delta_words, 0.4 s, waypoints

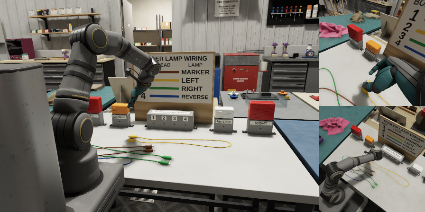R -142 290 990, -47 84 -27, -8 27 96, 14, tips 13 20 104, 13 57 105, 5 37 62. Base. Camera 463, -1 29 96, 100 3 0

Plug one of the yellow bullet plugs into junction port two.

R right 60 down 112 away 20 tipaway 15 cw 14 tipleft 10 open 2t500499501i500503500m500500501 B500500500
